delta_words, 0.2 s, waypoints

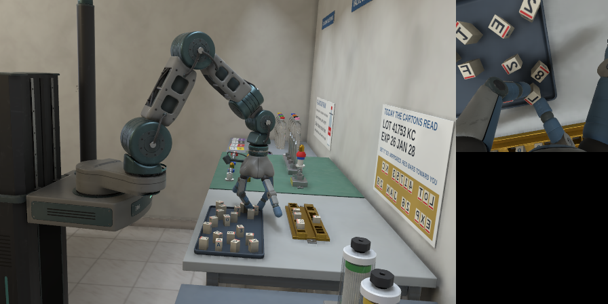R 102 402 1213, 0 100 0, 88 0 47, 13, tips 0 -16 158, 124 0 138, 0 17 158, -124 0 138. Base. Camera 437, 1 19 98, 100 -5 0

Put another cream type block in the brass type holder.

R up 17 close 4t500502499i495500504m500498498r505500504 B500500500
